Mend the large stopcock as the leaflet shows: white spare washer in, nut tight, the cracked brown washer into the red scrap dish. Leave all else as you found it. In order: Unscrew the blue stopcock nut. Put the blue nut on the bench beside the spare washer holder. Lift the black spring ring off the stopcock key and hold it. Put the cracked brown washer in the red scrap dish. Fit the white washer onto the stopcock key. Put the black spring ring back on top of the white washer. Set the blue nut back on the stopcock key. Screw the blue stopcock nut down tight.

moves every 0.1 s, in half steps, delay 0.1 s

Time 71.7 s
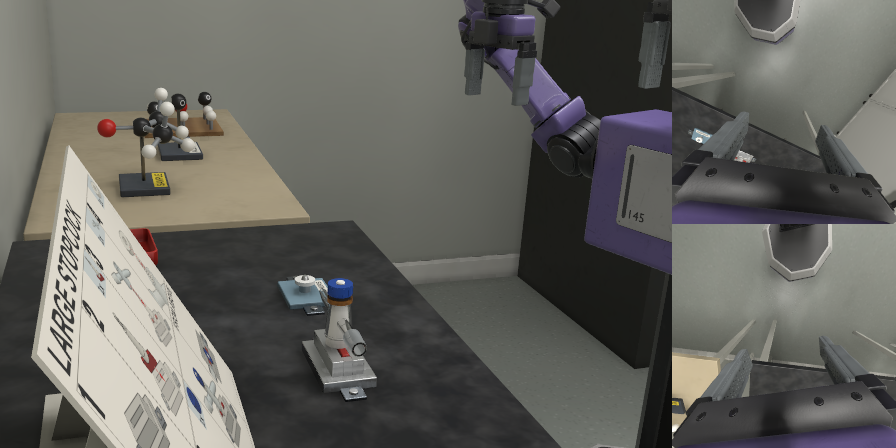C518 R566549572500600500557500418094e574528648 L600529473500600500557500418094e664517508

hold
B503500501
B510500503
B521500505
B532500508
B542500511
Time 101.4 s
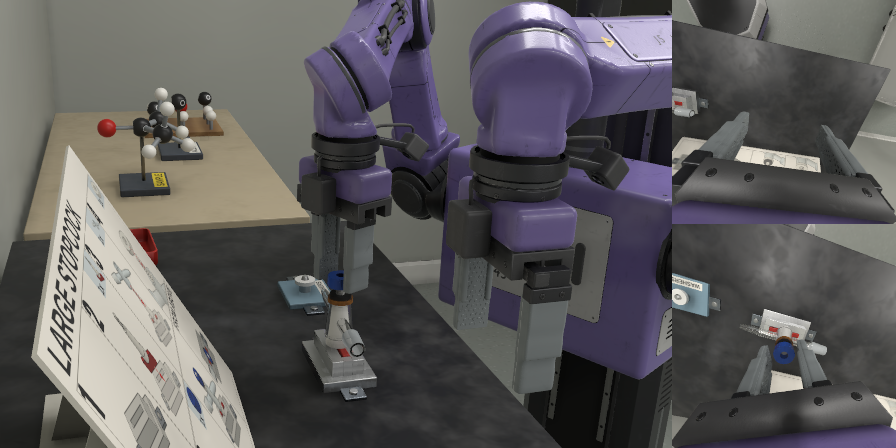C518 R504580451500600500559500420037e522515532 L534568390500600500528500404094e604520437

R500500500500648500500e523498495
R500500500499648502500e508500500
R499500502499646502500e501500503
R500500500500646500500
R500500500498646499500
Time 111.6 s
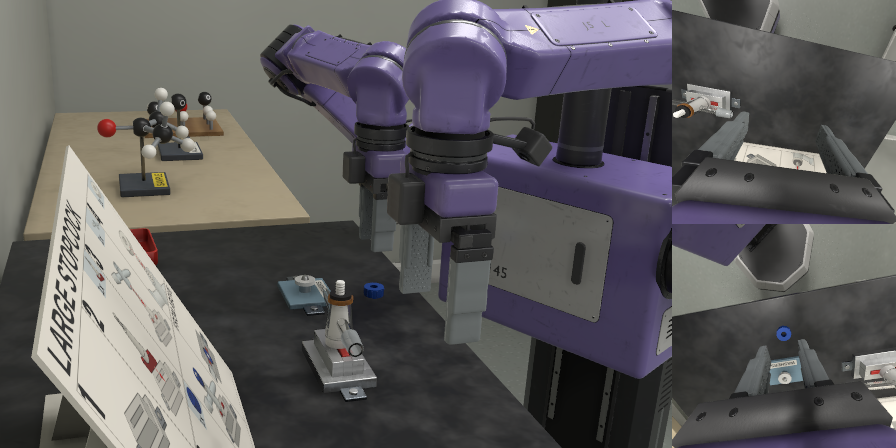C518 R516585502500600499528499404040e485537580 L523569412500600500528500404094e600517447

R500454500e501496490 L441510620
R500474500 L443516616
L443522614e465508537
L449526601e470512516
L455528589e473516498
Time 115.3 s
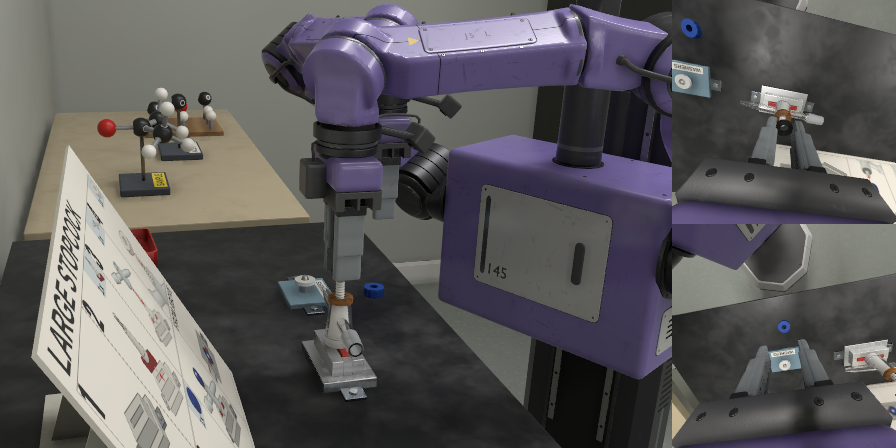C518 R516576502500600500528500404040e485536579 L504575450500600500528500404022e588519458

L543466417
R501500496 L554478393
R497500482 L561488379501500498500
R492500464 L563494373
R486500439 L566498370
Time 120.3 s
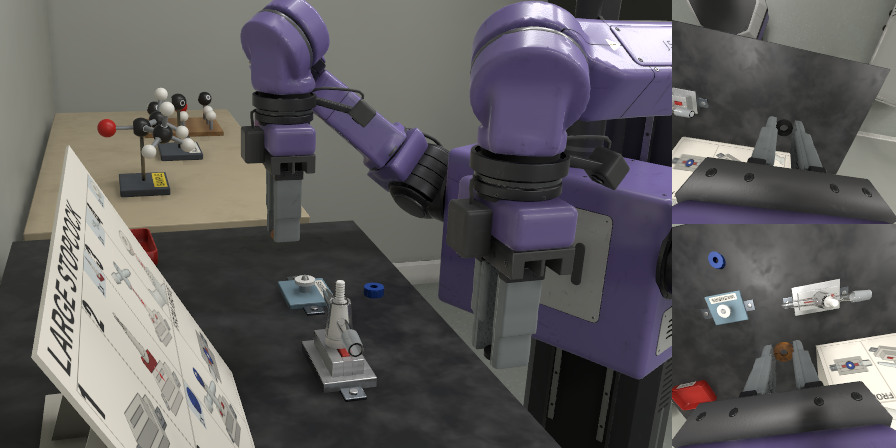C518 R485572469500600499528499404027e483535551 L534568390500600500528500404022e607522432

R402510597e476536583
R402508597e482538578
R402508597e487538576
R400508597e489538568
R400510597e493538563
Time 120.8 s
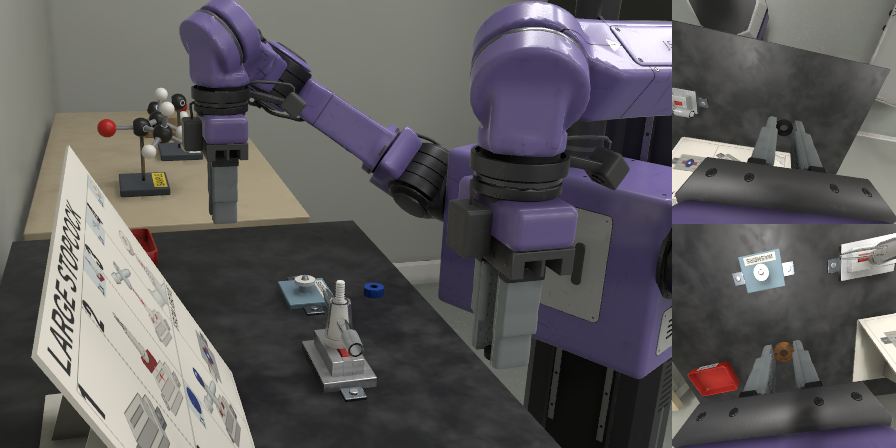C518 R465574489500600500528500404027e477543568 L534568390500600500528500404022e607522432

R400510597e495538557
R402510597e496538551
R402508597e496536545
R402510597e498534539
R403516595e497534535
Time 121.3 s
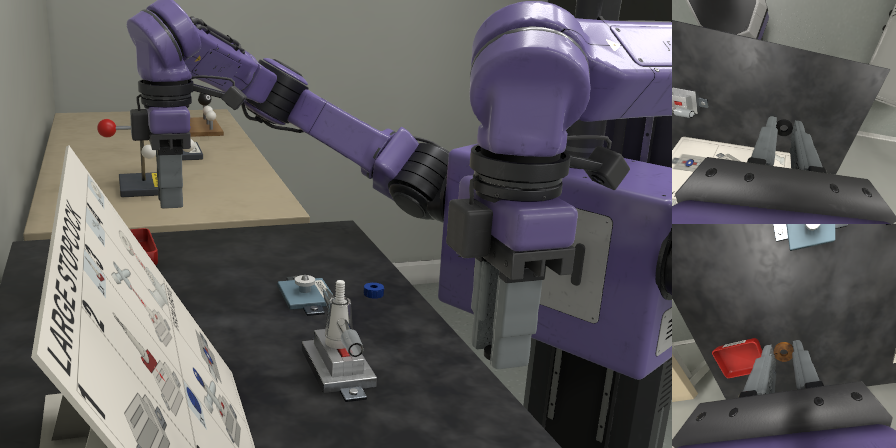C518 R445576508500600500528500404027e476551581 L534568390500600500528500404022e607522432

R406526592e497536530
R415542582e495540528
R428556570e496544526
R446572552
R464578535
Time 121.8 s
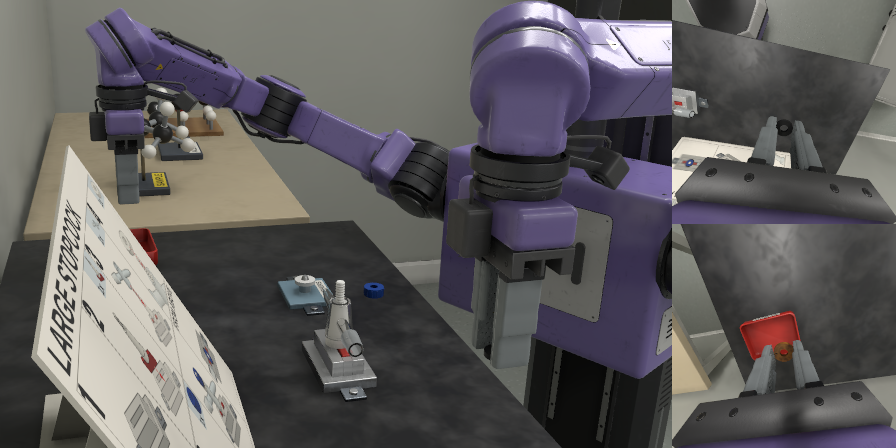C518 R427582526500600500528500404027e475558587 L534568390500600500528500404022e607522432

R479570521
R491554510
R497532503
hold
hold
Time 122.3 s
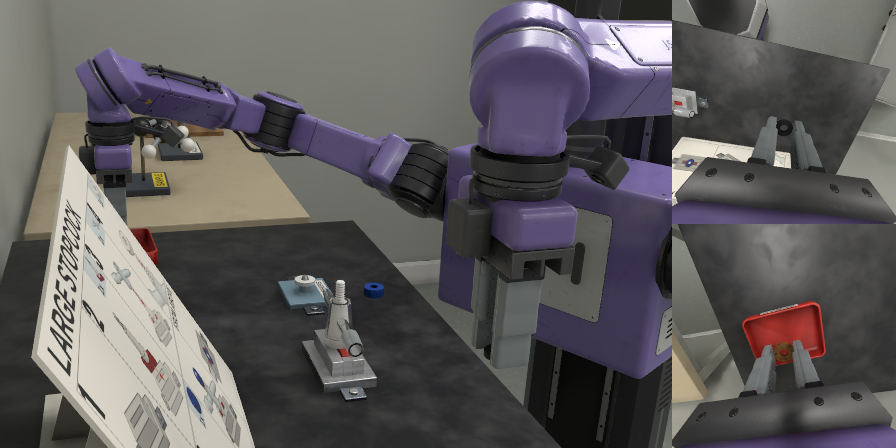C518 R422596531500600500528500404027e475565591 L534568390500600500528500404022e607522432

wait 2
R502502501
R504504499
R509508499
R509510499
R509512499
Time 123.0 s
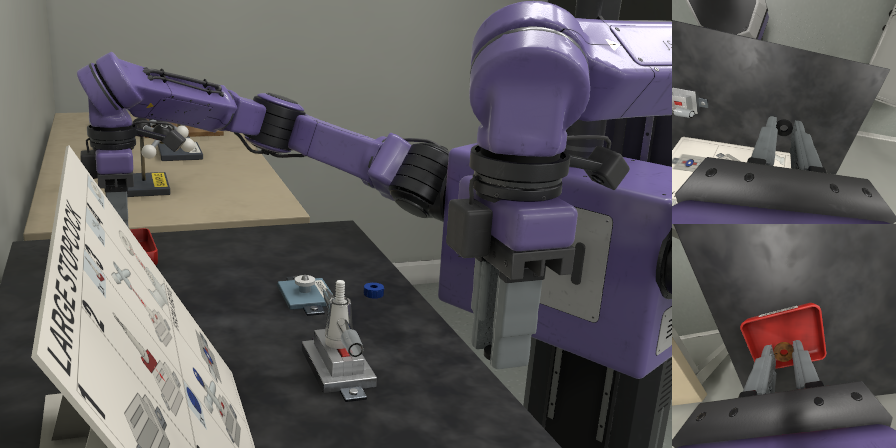C518 R422597531500600500528500404027e475566591 L534568390500600500528500404022e607522432

R509512499
R509514499
R506514500
R502514501
R500512500
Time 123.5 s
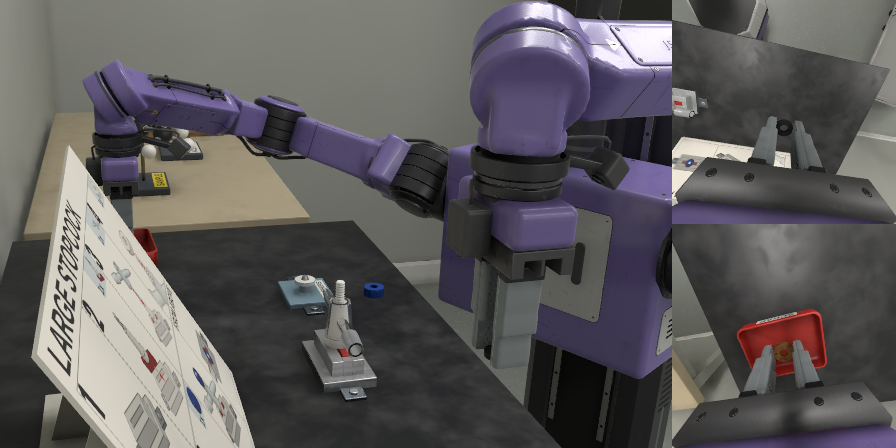C518 R424599531500600500528500404027e476567593 L534568390500600500528500404022e607522432

R500512500
R500514500
R500514500
R500514500
R500514500
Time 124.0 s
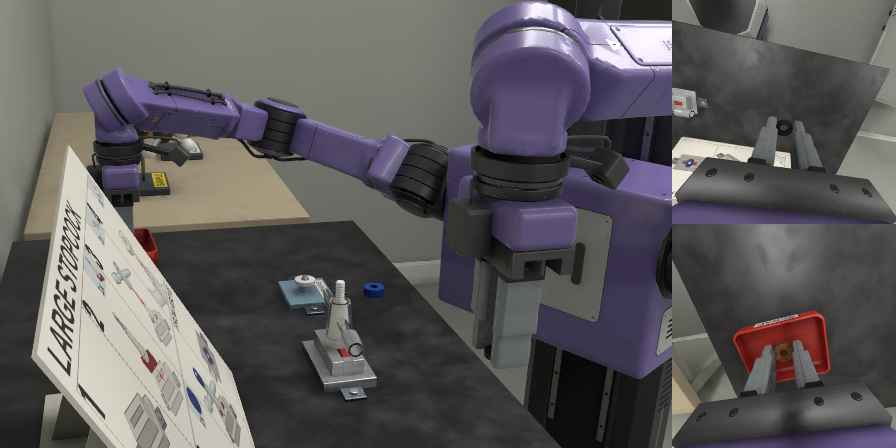C518 R424602531500600500528500404027e476568593 L534568390500600500528500404022e607522432

hold
hold
hold
hold
R502500501500500500511
hold
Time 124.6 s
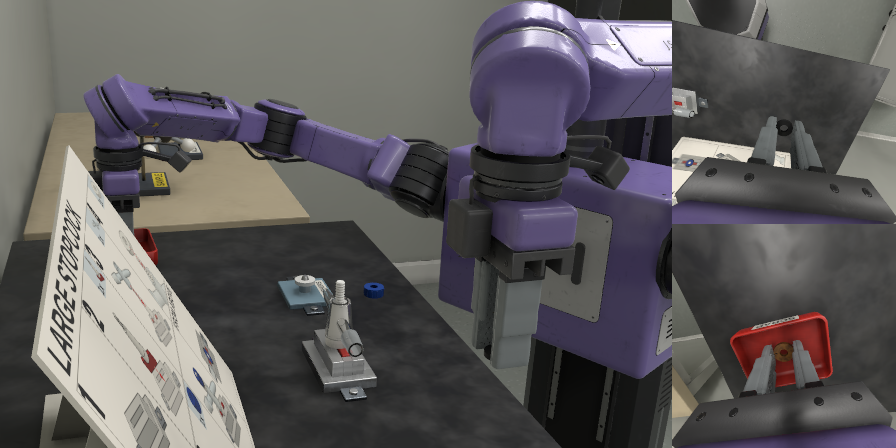C518 R424604531500600500528500404027e476568594 L534568390500600500528500404022e607522432

hold
R500500500
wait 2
R501480498
R501458498
R501428498
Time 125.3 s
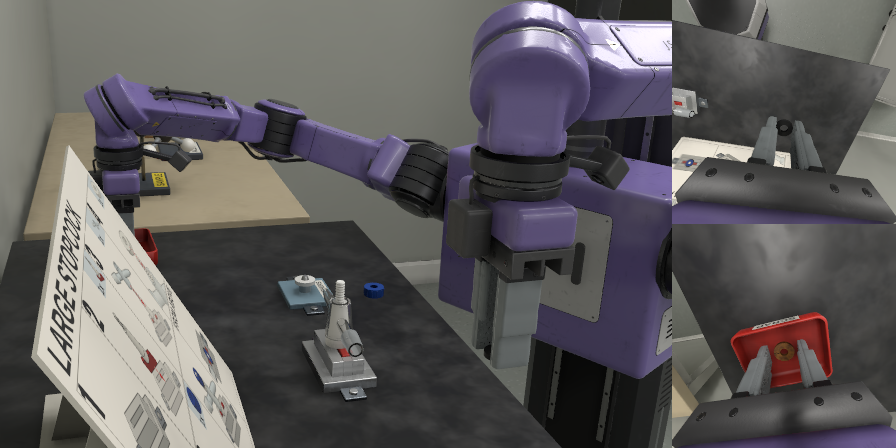C518 R424603531500600500528500404038e476568594 L534568390500600500528500404022e607522432

R503412499
R514410494
R526420489e500470485
R551438478
R571454468
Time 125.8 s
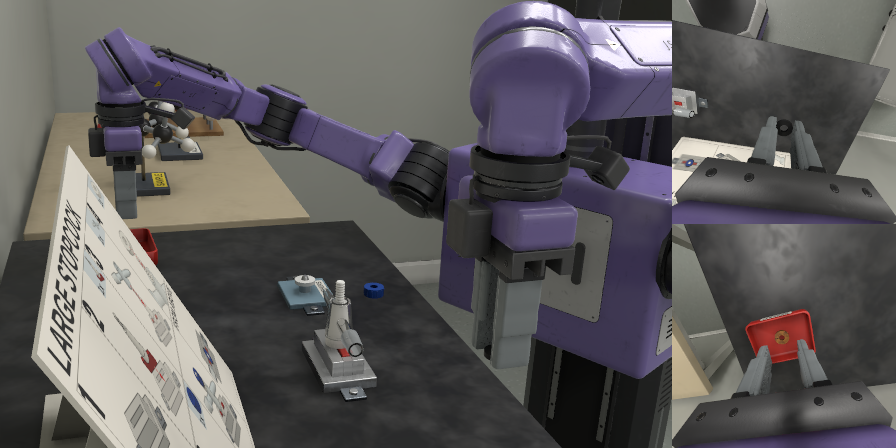C518 R426587530500600500528500404038e476562591 L534568390500600500528500404022e607522432

R593472456
R610486449
R622496446
R627500443e504488499
R627500443e502486492
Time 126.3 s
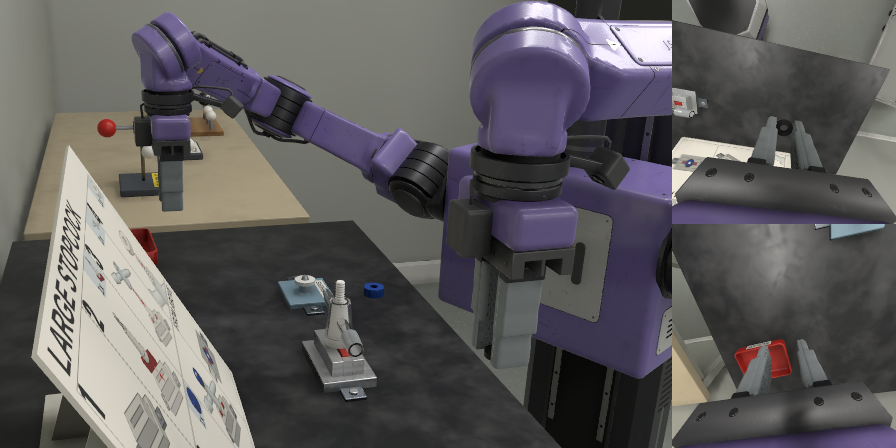C518 R447582520499600500528501404038e478558592 L534568390500600500528500404022e607522432

R627502441
R627502443
R627502443
R625504443
R620508443e499462462
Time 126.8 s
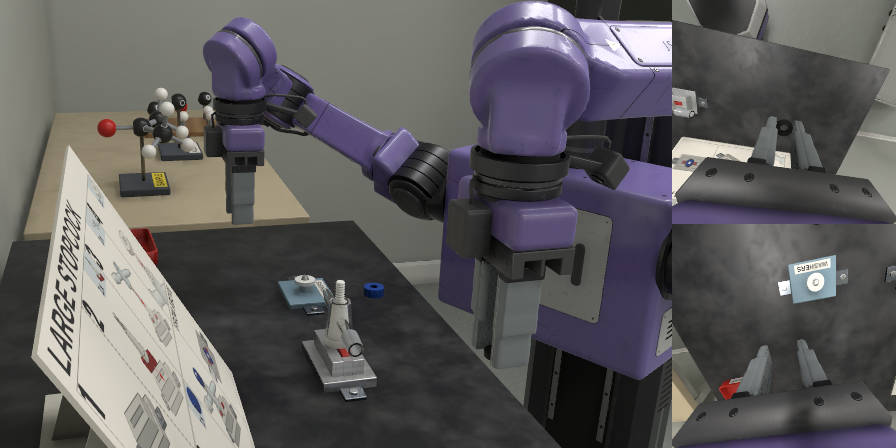C518 R472582509499600501528501404038e478554589 L534568390500600500528500404022e607522432

R606520449e497470461
R588532460e494484467
R561550471e490500478
R539560483
R520560490
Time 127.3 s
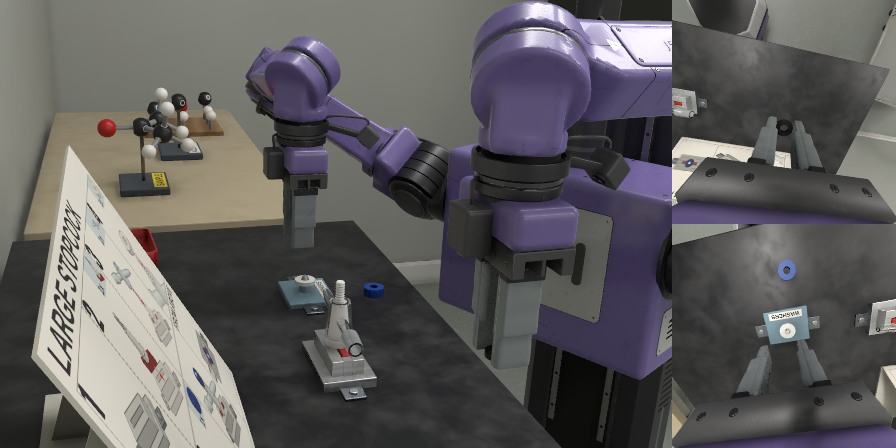C518 R491587500499600501528501404038e478548582 L534568390500600500528500404022e607522432

R509550497
R503532499
R502516501
hold
hold
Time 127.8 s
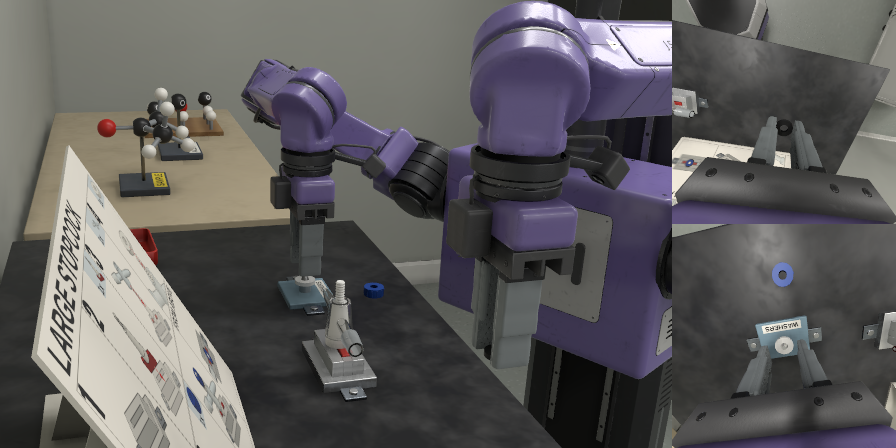C518 R493596500500600500528500404038e476550581 L534568390500600500528500404022e607522432

hold
R500502500
R500506500
R500512500
R500514500
R500514500
R500514500
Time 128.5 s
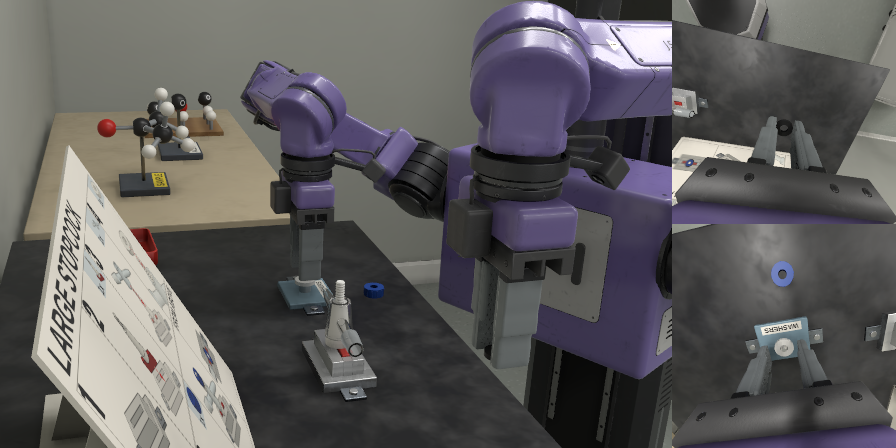C518 R493597500500600500528500404038e476551581 L534568390500600500528500404022e607522432

R500514500
R500514500
R500512500
hold
hold
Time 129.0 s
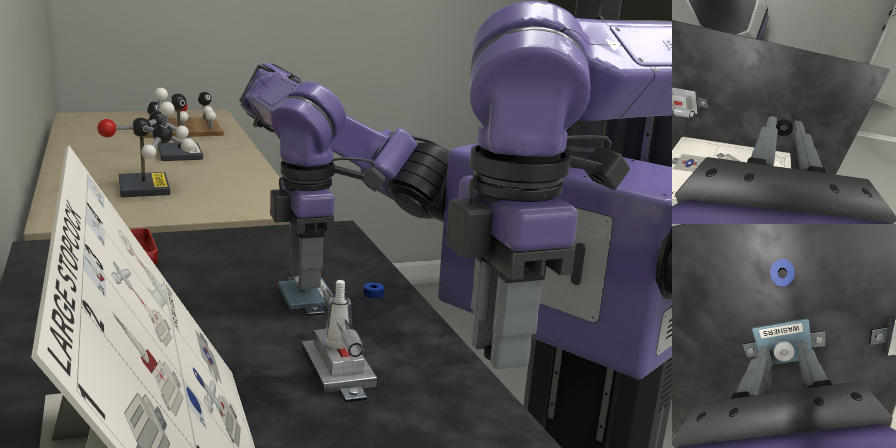C518 R493600500500600500528500404038e476552581 L534568390500600500528500404022e607522432

hold
hold
R500500500500500500483
hold
hold
hold
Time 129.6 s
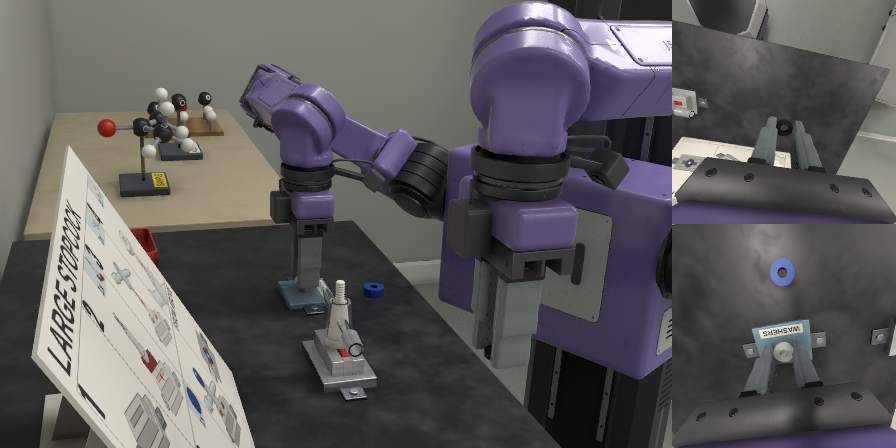C518 R493600500500600500528500404027e476552581 L534568390500600500528500404022e607522432

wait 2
R500484500
R500464500
R501436498e509478497
R503414497e513468492
R504396487e517456480
R508390475
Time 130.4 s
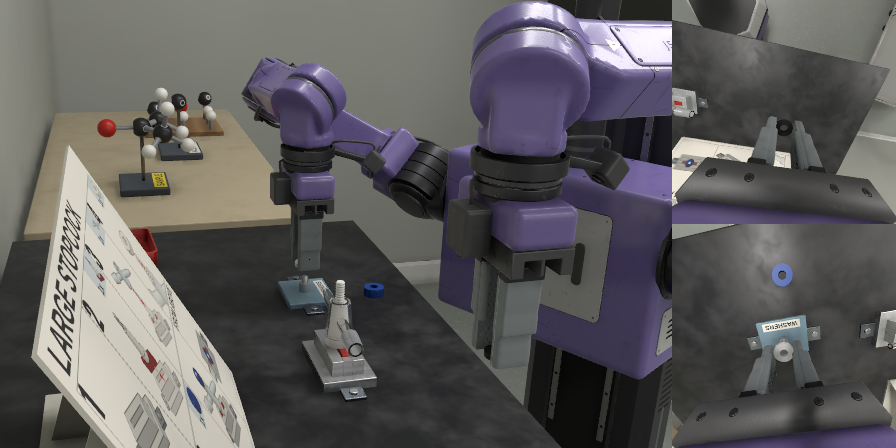C518 R493592499500600500528500404027e477549581 L534568390500600500528500404022e607522432

R511400457
R515418440
R518444417
R522468398e516458402
R526486383e514468387
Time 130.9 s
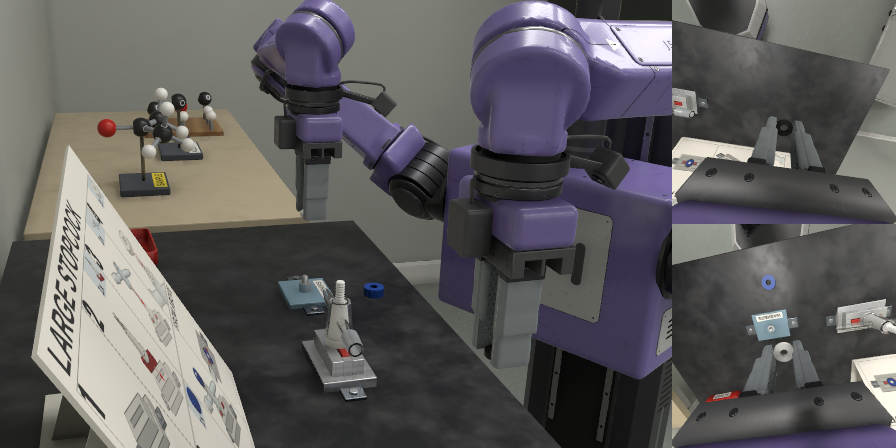C518 R495573490500600501528501404027e482537571 L534568390500600500528500404022e607522432

R529498373e517478380
R531504367e524486376
R531508369e528494377
R526516383
R521522400
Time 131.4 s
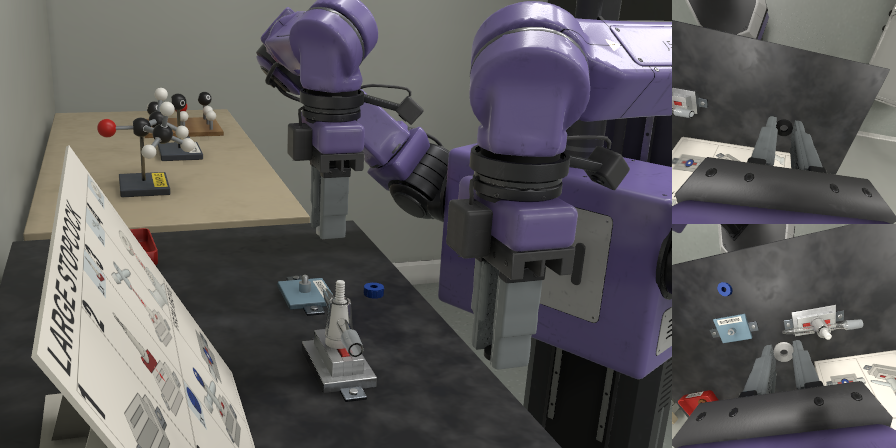C518 R501571465500600501528501404027e487531546 L534568390500600500528500404022e607522432

R516528430
R509530457
R504524480
hold
hold
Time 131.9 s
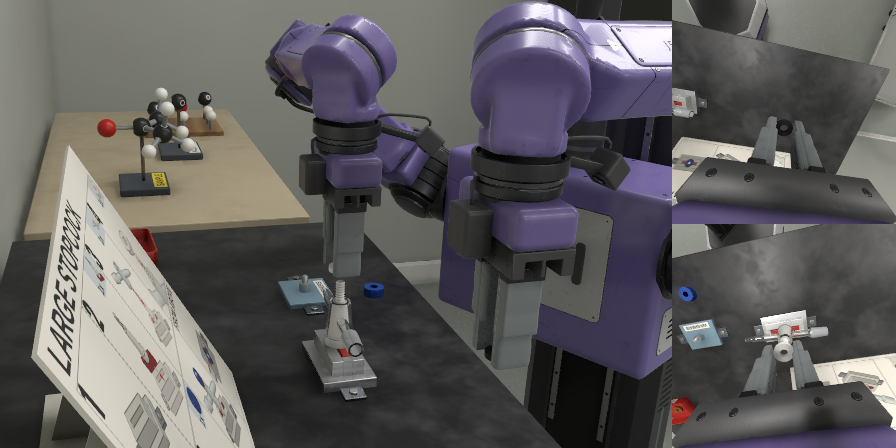C518 R504576451500600501528501404027e490533533 L534568390500600500528500404022e607522432

hold
hold
R500502500
R498506499
R498510499
R498512499
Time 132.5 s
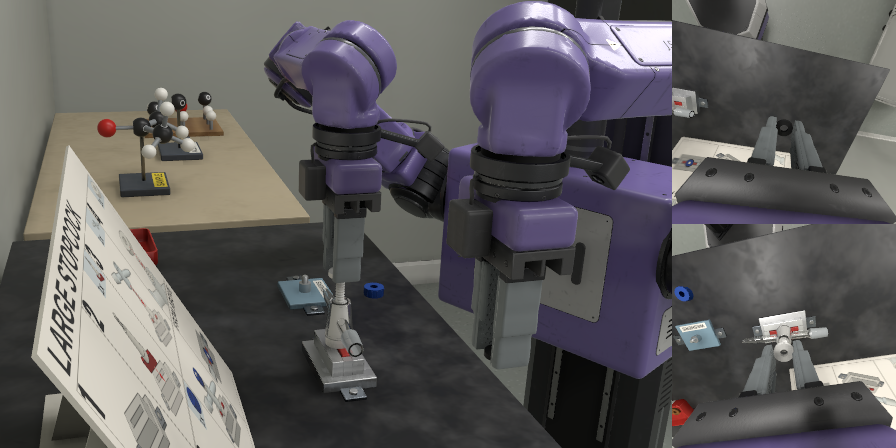C518 R504577451500600500528500404027e490533532 L534568390500600500528500404022e607522432

R500514500
R500514500
R500514500e491510501
R500512500e489512501
R500512500e491510501
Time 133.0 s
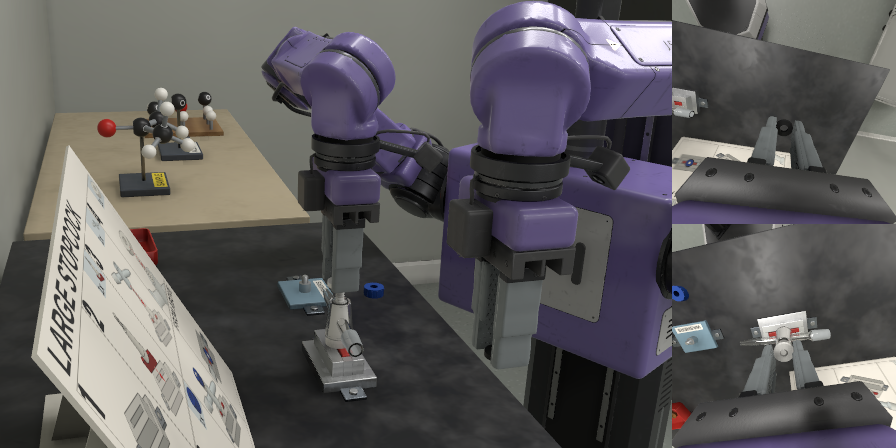C518 R504580450500600500528500404027e489534532 L534568390500600500528500404022e607522432

R500512500
R499514502
R500514500
R500512500
R500512500
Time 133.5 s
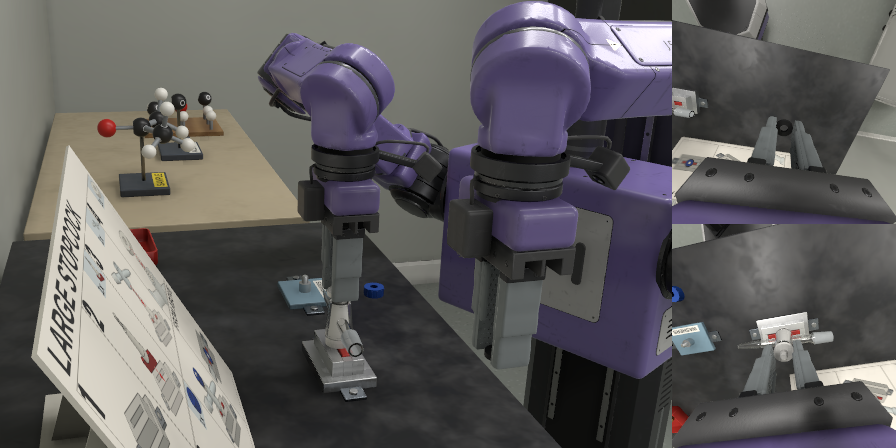C518 R504583450500600500528500404027e488536532 L534568390500600500528500404022e607522432

R500510500
hold
R500504500498500499512
hold
hold
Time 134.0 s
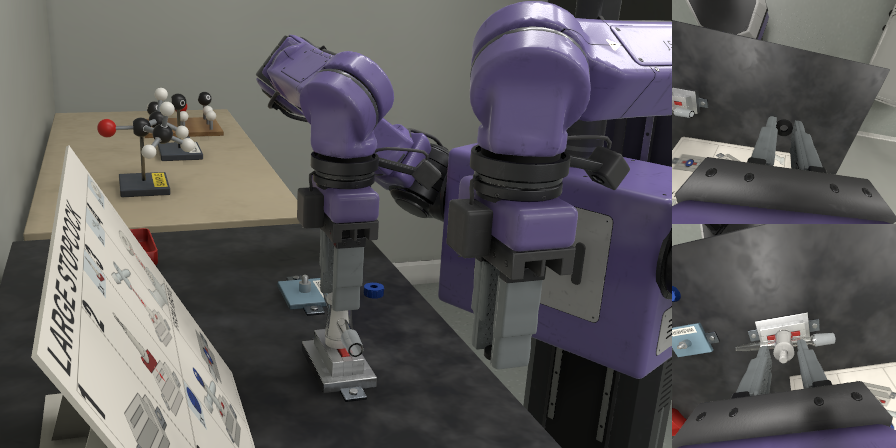C518 R504585450500600500528500404039e487536532 L534568390500600500528500404022e607522432

hold
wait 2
R502478501
R501458503
R503442505e516480501
R504442514e514482509
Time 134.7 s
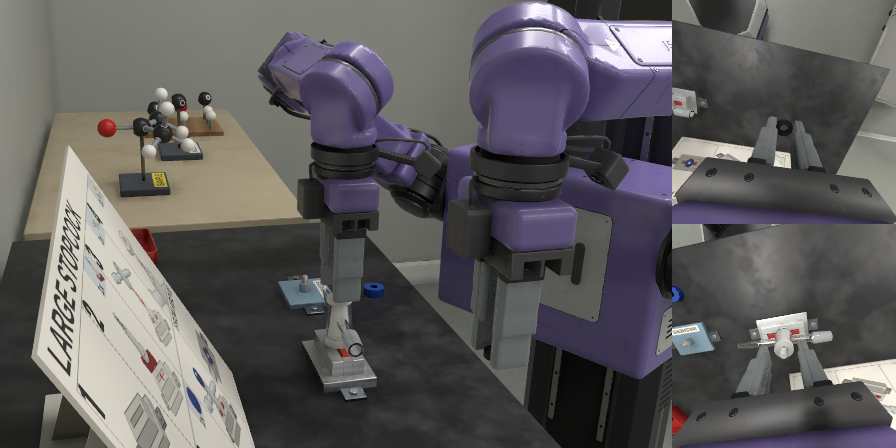C518 R504581451500600499528499404039e488535533 L534568390500600500528500404022e607522432

R507452532e507482525
R512464556e498480547
R519480586e487482576
R527492609e481488595 L499498504
R530500625e479494609 L492500518
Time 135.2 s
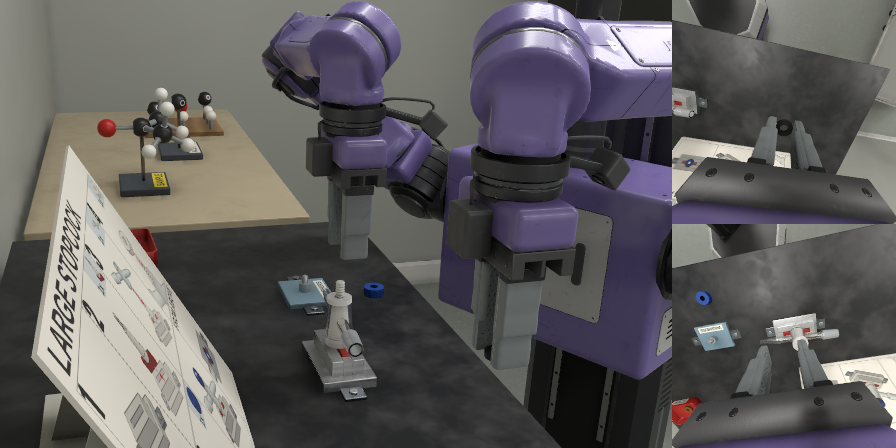C518 R506573460500600499528499404039e489531540 L534568390500600500528500404022e607522432

R532506632e482502616 L482502536
R533510636e484510617 L469504564
R533518634e489518614 L458506585
R529530622e489528603 L449506603
R525548606e487536588 L443508614
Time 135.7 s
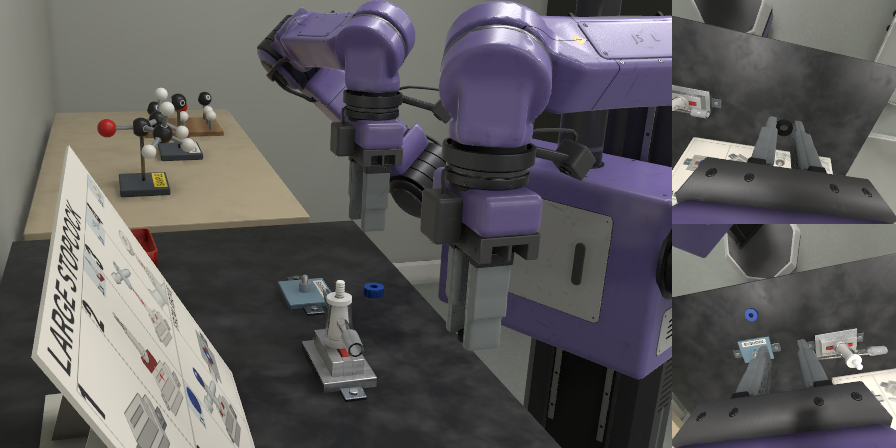C518 R513574487500600499528499404039e485532563 L529569401500600500528500404022e605520435

R520570584e483542568 L439508619
R516588564e478546550 L439510621
R510598541e476544528 L439508621
R505596523e476540511 L439508621
R503580509e479532500 L439508619
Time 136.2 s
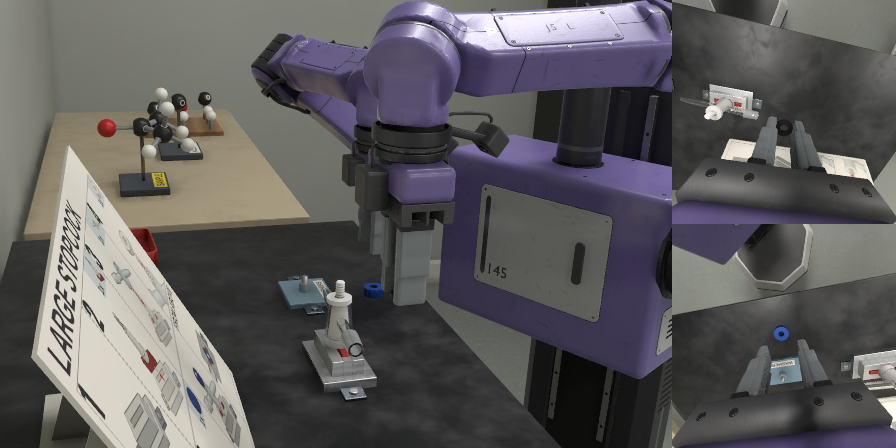C518 R516590502500600499528499404039e481540577 L517571425500600500528500404022e599518445

R501560503 L443512616
R502536501 L448516605
L457522589
R500504500 L469526564
L481528540
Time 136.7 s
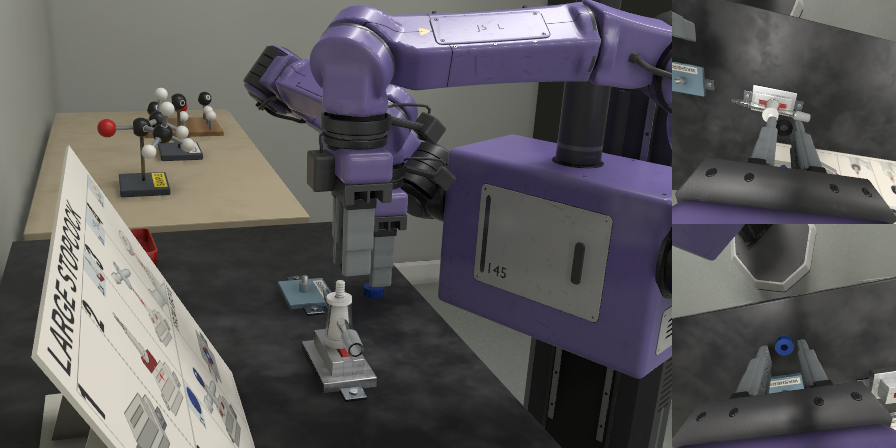C518 R516600503500600500528500404039e478545577 L506574447501600500528499404022e590519456

L490520518
L496512505
hold
hold
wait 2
L500504500
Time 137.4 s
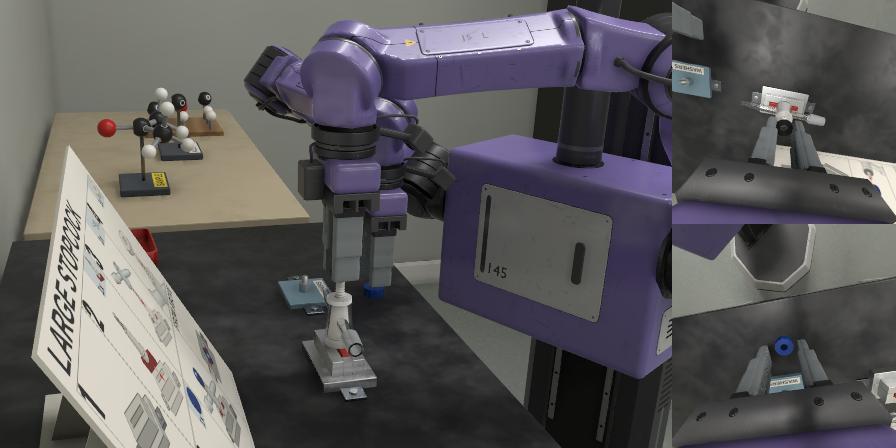C518 R516600502500600500528500404039e478545577 L504577450500600500528500404022e587520458

L500508500
L500512500
L500512500
L500512500
L500512500
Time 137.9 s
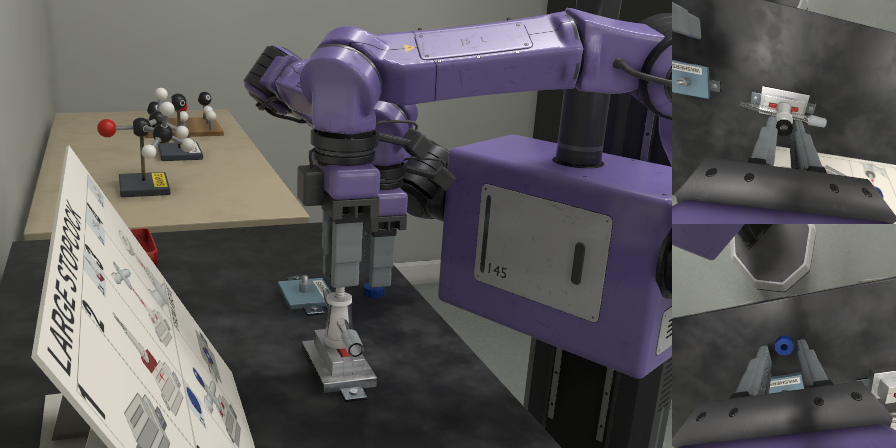C518 R516600502500600500528500404039e478545577 L504579450500600500528500404022e587520458

L500514500
L502514501
L502514501
L502512501
L500512500
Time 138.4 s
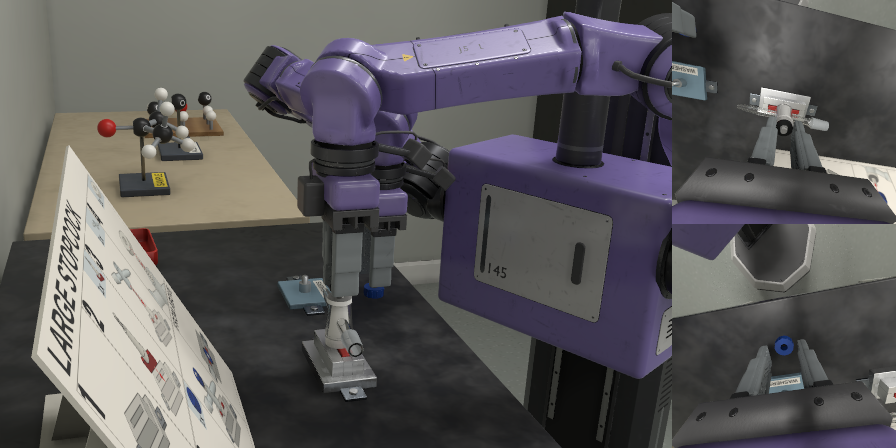C518 R516600502500600500528500404039e478545577 L504582451500600500528500404022e587520457

L500512500
hold
L500504500500500500515
hold
hold
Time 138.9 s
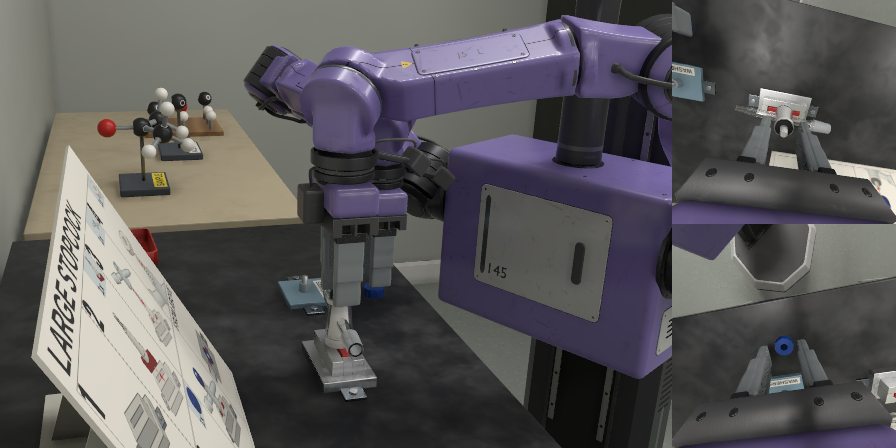C518 R516600502500600500528500404039e478545577 L504583451500600500528500404036e587520457

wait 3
R500502500
R502508501
R502512501
R502514501
R500514500
R500516500
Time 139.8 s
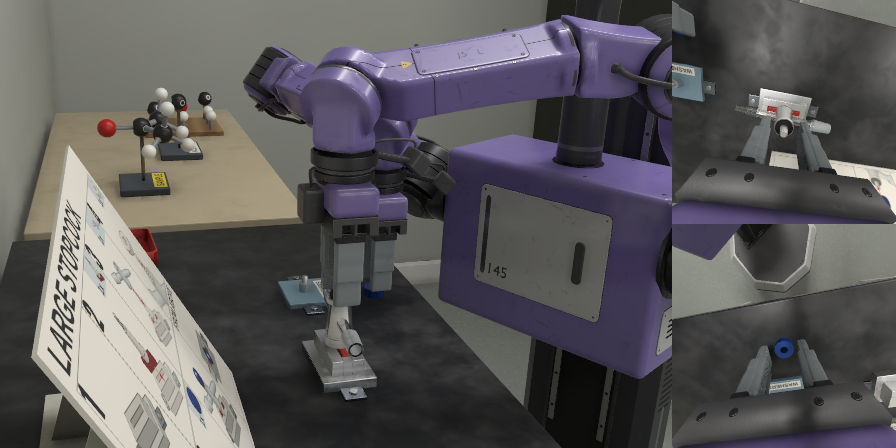C518 R516602502500600500528500404039e478545577 L504583451500600500528500404037e587520457

R500516500
R500516500
hold
R500506500
hold
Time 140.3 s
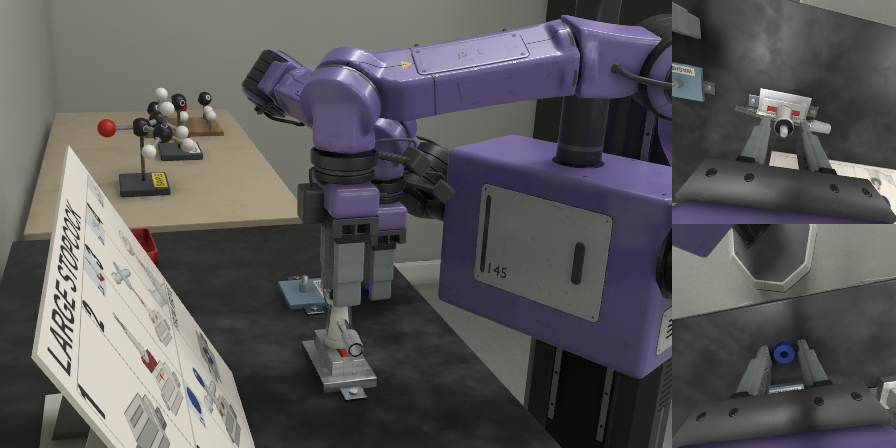C518 R516605502500600500528500404039e477546577 L504583451500600500528500404037e587520457

hold
hold
R500500500500500500483
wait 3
R501500498500500500493
R501500498500500500504
hold
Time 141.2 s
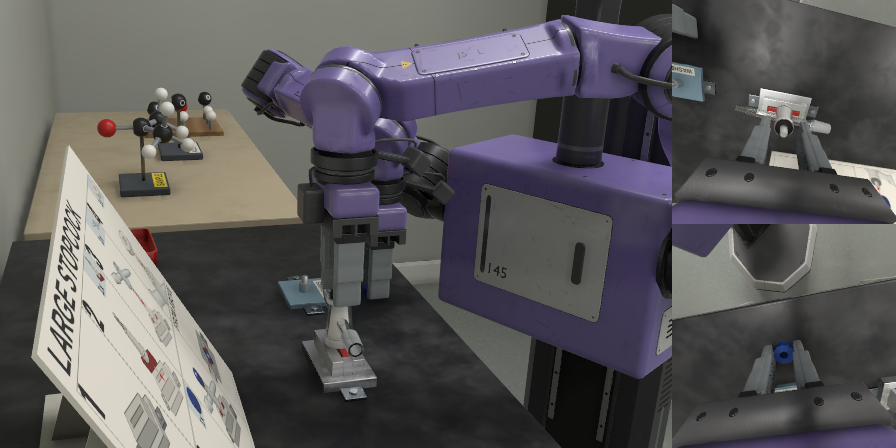C518 R516605502500600500528500404027e477546577 L504583451500600500528500404037e587520457

R500500500
hold
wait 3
R500488500 L500482500
R500476500 L500462500
R500460500 L501444496
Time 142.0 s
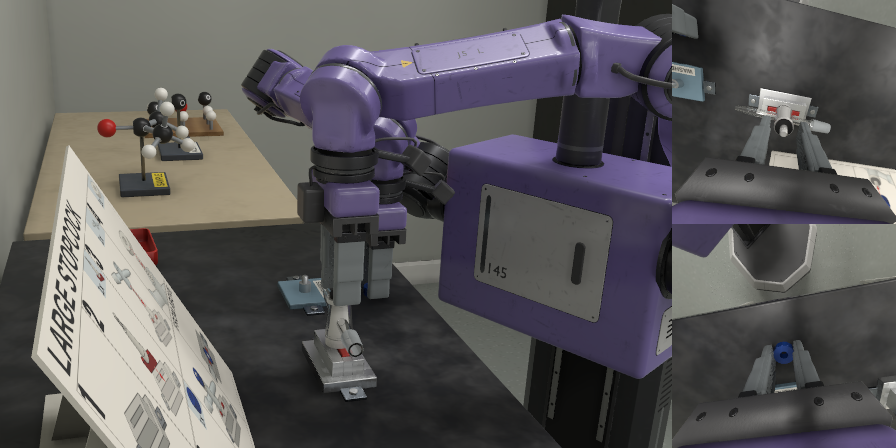C518 R516604502500600500528500404027e477546577 L504582450500600500528500404037e587520457

R502448501500494500500e510488503 L506440494
R502434501502464501500e506490500 L514444477
R501424498502428501500e502494492 L525452460
R498416493502394501500e498494485 L540464433
R498414487502378501500e495494475 L553474412500500500540
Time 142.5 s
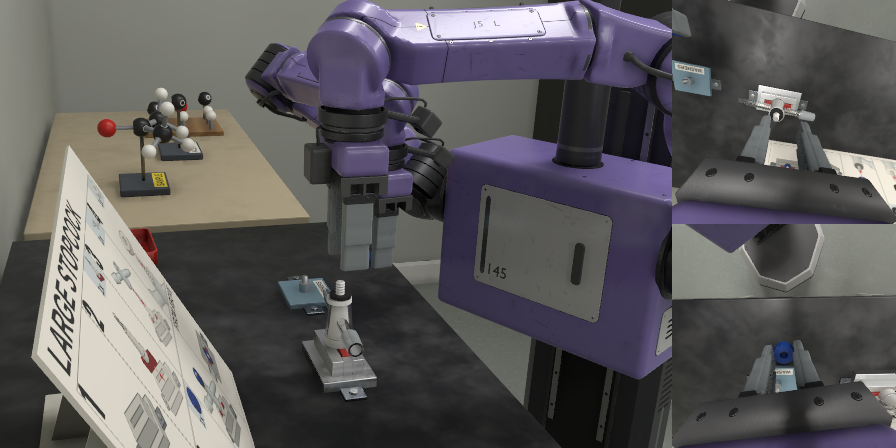C518 R516592502500600500549500413027e479544577 L506571447500600500528500404037e589519457

R496418480500372500500e494494467 L561482398500500500540
R494428473500372500500e493496456 L564488388500500500540
R492440464500372500500e490500446 L567492387500500500518
R489452455502370501500e487506435 L567494387
R488462446500370500500e484514426 L567494387
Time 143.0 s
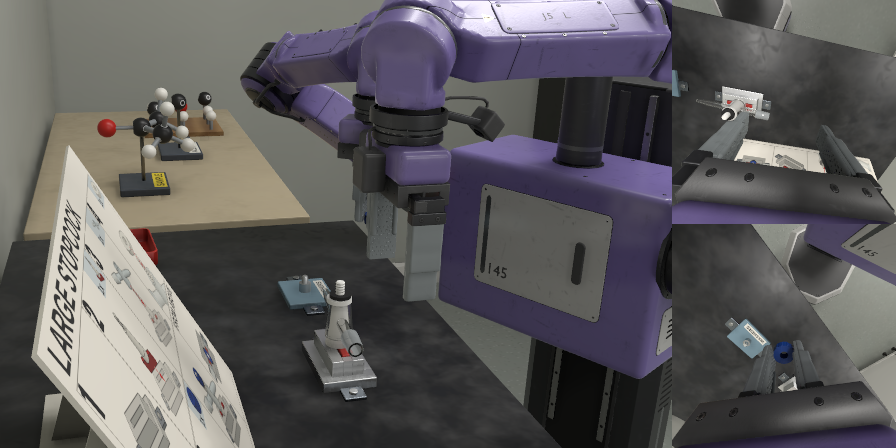C518 R515576498500600500599500485027e478543571 L519568425500600500528500404094e599517448

R484472436500370500500e484520417 L567492387
R483484428500372500500e483530409 L567492387
R480492418500372500500e487536402 L566494391
R479498412499372502500e493530408 L559494399
R478500409498370499500e505518418 L551496411
